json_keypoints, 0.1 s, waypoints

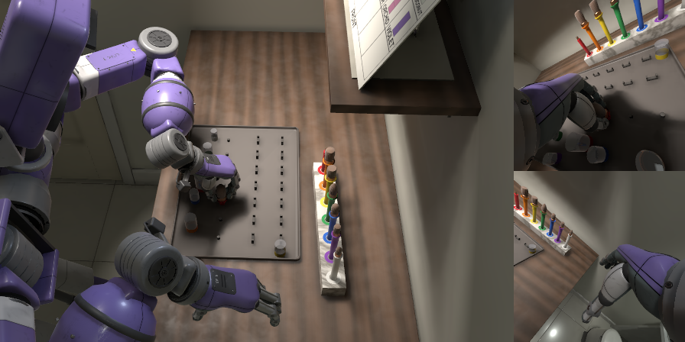R 430 -300 262, 0 0 -100, 100 -1 0, 96, tips 15 -12 123, 21 106 124, 4 106 125, -13 107 122. L 434 109 38, 0 0 -100, -96 -29 0, 21, tips 15 -26 124, 24 -62 125, 6 -62 125, -10 -40 64. Base. Camera 422 -679 1055, 8 64 -77, 99 -14 -1
{"right": {"points": [430.1, -300.1, 382.1, 371.8, -300.2, 262.2, 487.8, -300.8, 261.9], "thumb": [15.0, -12.0, 123.1], "index": [21.1, 105.7, 124.2], "middle": [4.0, 106.3, 125.3], "ring": [-12.5, 106.7, 121.6]}, "left": {"points": [434.4, 108.9, 157.6, 414.8, 102.6, 37.6, 453.8, 114.4, 37.6], "thumb": [15.2, -26.1, 124.3], "index": [23.9, -62.1, 125.0], "middle": [5.8, -61.5, 125.1], "ring": [-9.9, -40.5, 63.9]}, "base": [0.0, 0.0, 0.000]}

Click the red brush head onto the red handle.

{"right": {"points": [430.6, -300.0, 382.0, 372.2, -300.2, 262.2, 488.2, -300.8, 261.8]}, "left": {"points": [439.3, 109.1, 167.3, 427.6, 105.6, 47.3, 451.5, 113.1, 47.3], "thumb": [15.8, -31.4, 123.3], "index": [22.9, -58.2, 125.0], "middle": [5.9, -57.4, 124.2], "ring": [-9.9, -40.5, 61.0]}, "base": [0.4, -0.4, 0.000]}
